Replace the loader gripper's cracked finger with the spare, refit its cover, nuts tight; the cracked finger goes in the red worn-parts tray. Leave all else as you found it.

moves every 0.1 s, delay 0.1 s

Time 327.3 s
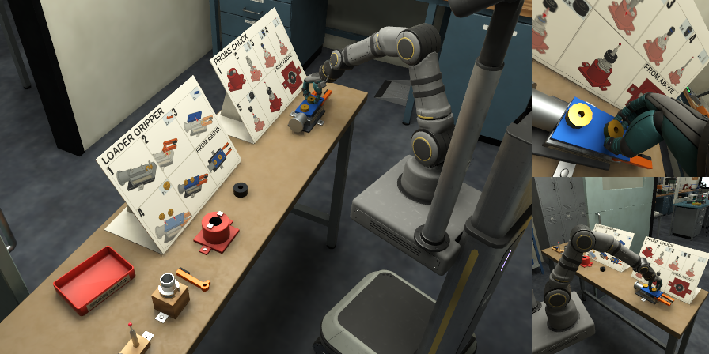C542 R541747618501600500430501572022t513522604i518558605m503555605e598658547

R499498500500462501500e520513527
R499498500500463501500
R499499500500465501500m501495498
R499499500500469501500
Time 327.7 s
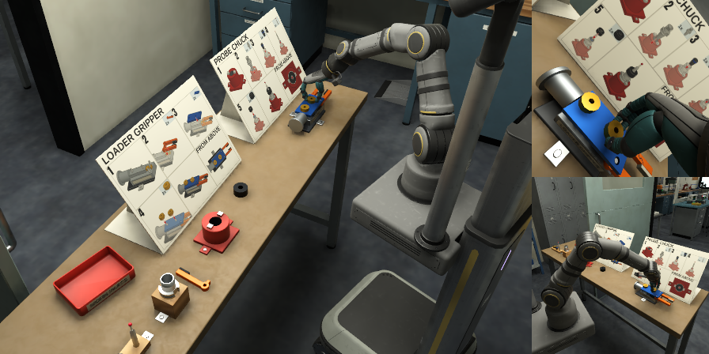C542 R541747618501600500406501534021t512522604i517557605m503555605e606662556

R499499500500480500500
R499499500500490500500
hold
hold
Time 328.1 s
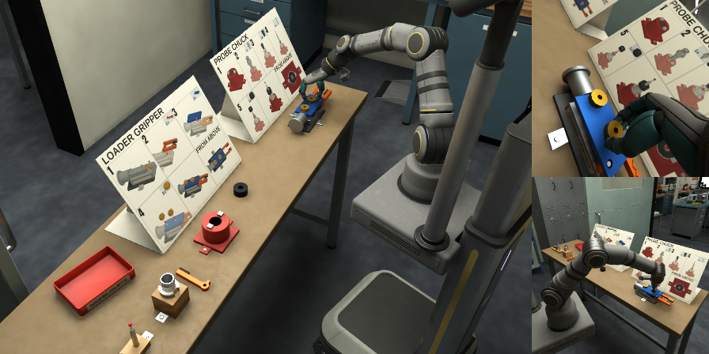C542 R540747618500600500400500506021t512522604i517556605m503554605e608666562

hold
Rt501510498i500493498m500498499
R498499500t499500500i500499500m500499500
R494500500t500499500i500501500m500501500
R489500502t500499500i500502500m500502500
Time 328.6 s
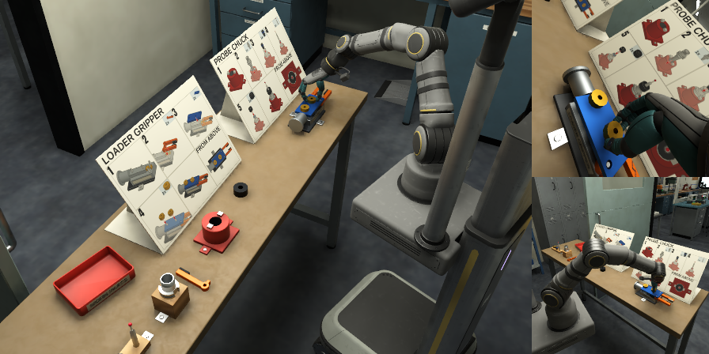C542 R540747618500600500400500505023t512519605i518556605m503554605e608667562

R488501508500501500500t500500499i500503500m500503500
R488501513500502500500t500502499i500504500m500504500
R486501514500503500500t500501499i500508500m500509500
R482501510500503500500t500503499
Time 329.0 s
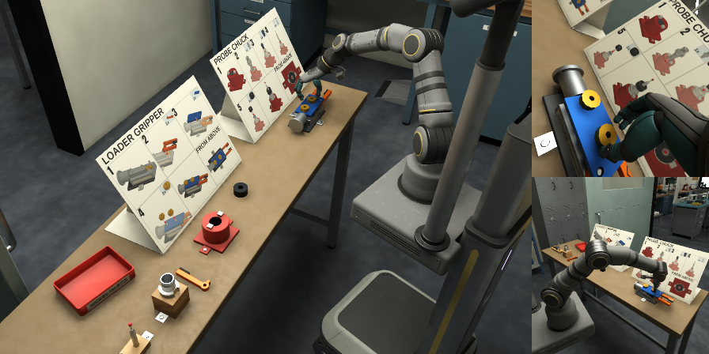C542 R537747621500600500400500506037t512509605i518560605m503558605e606669564

R481500502500504500500t501505500i500504500
R482500494500504500500t502507500
R487500487500504500500t504507500
R494500482500503500500t506506500
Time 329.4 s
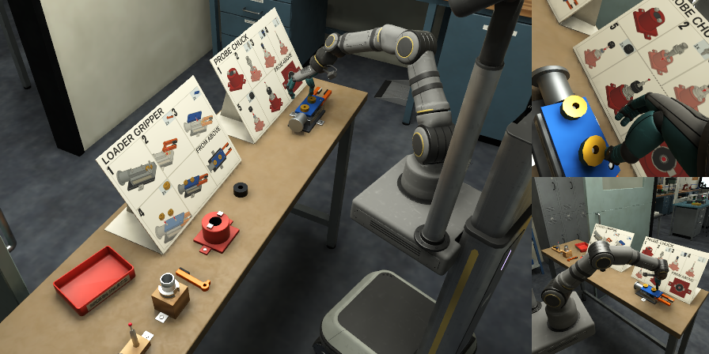C542 R531747622500600500401500510041t508511604i518565605m503565605e602671565

R503500481500503500500t507503500
R511500484500504500500t507499501
R517501492500504500500t506496501
R519501500500504500500t504494501
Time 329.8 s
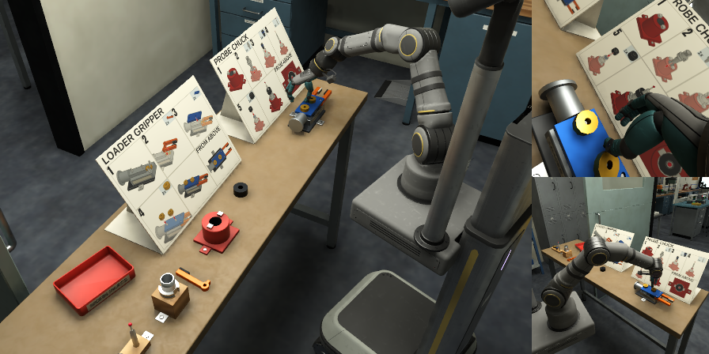C542 R531746616500600500401500514032t514520604i518565605m503565605e603667561

R518501508500503499500t501492501
R515501515500503499500t497490501
R508501519500503499500t494490501
R501501522500504500500t491492501
